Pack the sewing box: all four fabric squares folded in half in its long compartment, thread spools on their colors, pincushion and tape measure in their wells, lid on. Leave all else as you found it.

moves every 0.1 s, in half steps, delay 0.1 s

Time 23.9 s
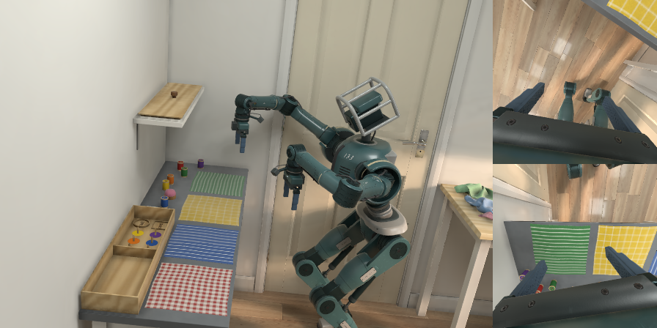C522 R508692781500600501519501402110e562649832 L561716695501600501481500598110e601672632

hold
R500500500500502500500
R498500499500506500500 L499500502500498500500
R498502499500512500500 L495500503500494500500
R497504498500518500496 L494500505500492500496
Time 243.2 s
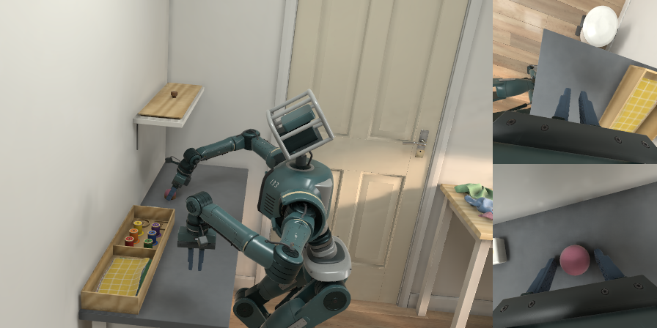C522 R434744748458590502505500600071e520682786 L478716567500600500400500498017e538680527

R500500500500500500460
R500500500500500500460
R500500500500500500460
R500500500500500500460
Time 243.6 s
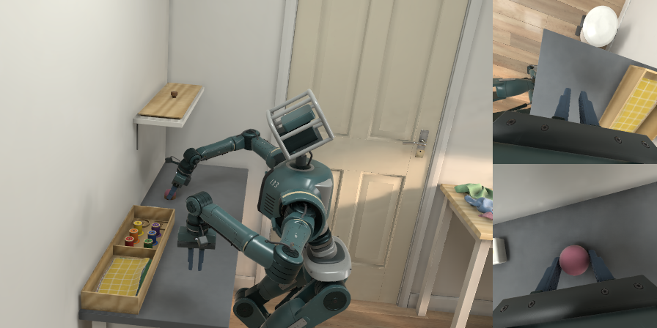C522 R434744748457590502505500600050e520682786 L478716567500600500400500498017e538680527

R500500500500500500490
R500500500500500500490
R500500500500500500490
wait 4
R500496500
R500492500
R500482500
R501476498
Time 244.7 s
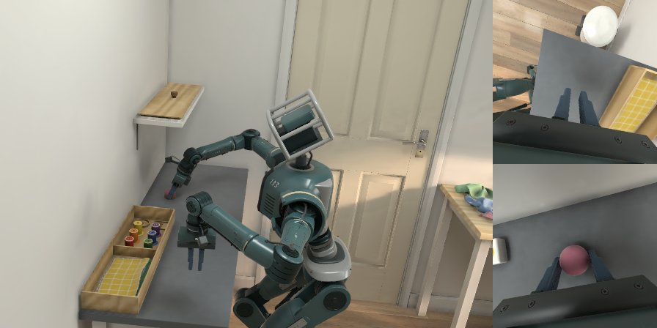C522 R434743748457590502505500600050e521682786 L478716567500600500400500498017e538680527

R501468498
R500462500
R498458493
R496456482e492478494
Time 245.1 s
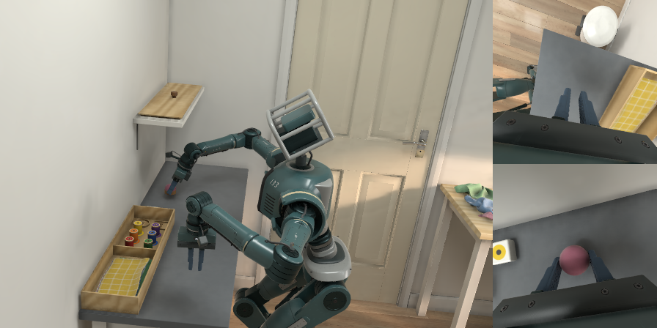C522 R434735748457590502505500600050e521680786 L478716567500600500400500498017e538680527

R491456465e481474488
R488456450e471478482
R486466443
R486480443
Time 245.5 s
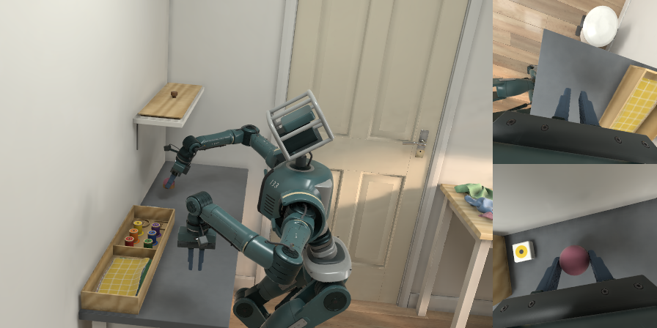C522 R432726740457590503505500600050e515675782 L478716567500600500400500498017e538681527

R483488444
R482492442
R479494443
R477494442
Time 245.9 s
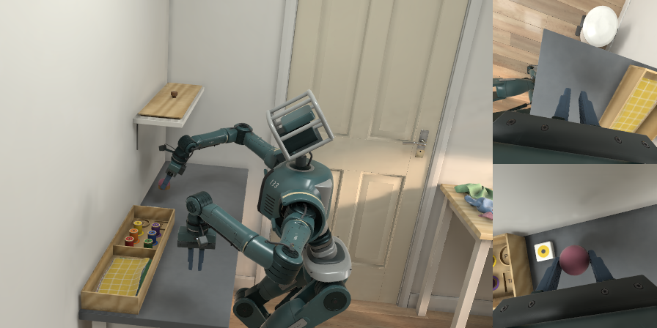C522 R428723727458591503506500600050e506673776 L478716567500600500400500498017e538681527

R478494440
R477496439
R475496438
R477498439
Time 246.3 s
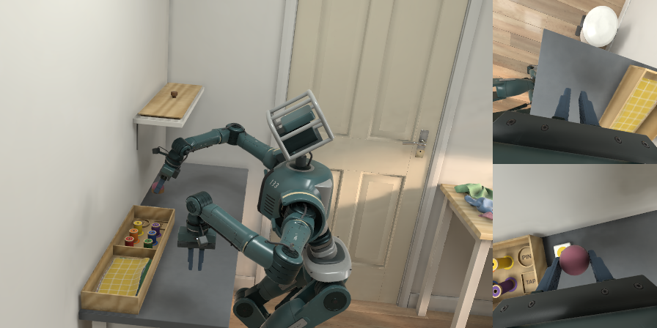C522 R423722714458591503506500600050e497671766 L478716567500600500400500498017e538681527

R480498438
R482498438e469492455
R484502439e468490450
R484506442
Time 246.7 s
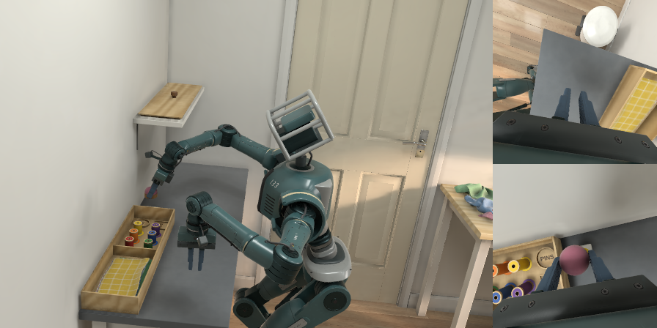C522 R419722700458591503506500600050e489670755 L478716567500600500400500498017e538680527

R486508443
R488510447
R490512454
R492512461
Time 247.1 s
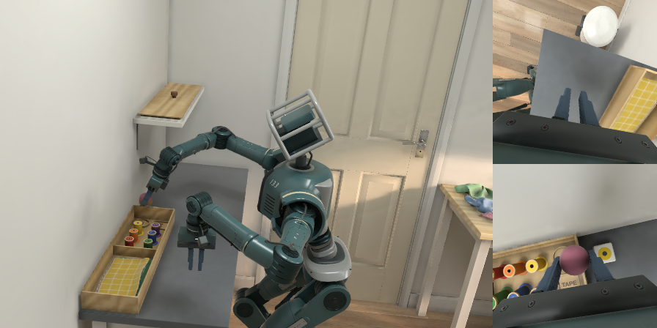C522 R417724688458591503506500600050e484671746 L478716567500600500400500498017e538680527

R495510468
R496506476
R495504484
R499504489
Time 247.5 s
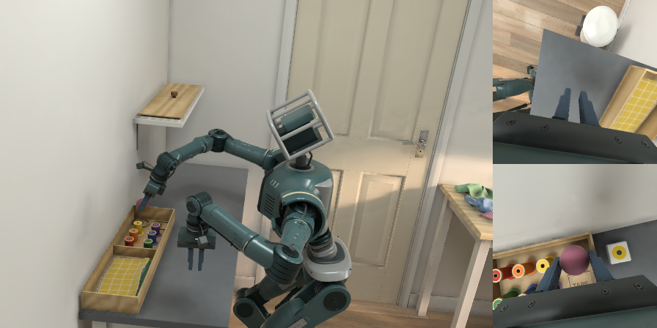C522 R415726682458590503506500600050e482672741 L478716567500600500400500498017e538680527

hold
R500500500
hold
R500500500498500499500
hold
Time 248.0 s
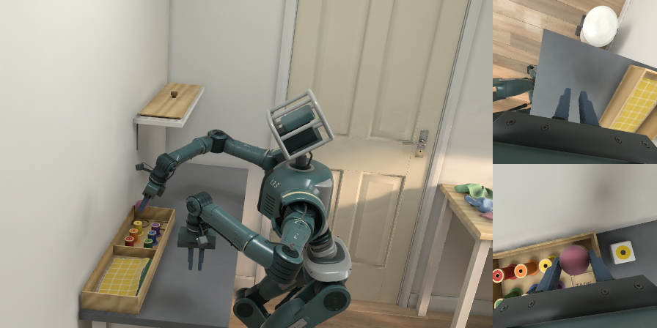C522 R415727680458590502505500600050e482672740 L478716567500600500400500498017e538680527

hold
hold
R500502500
R500506500
R498512499
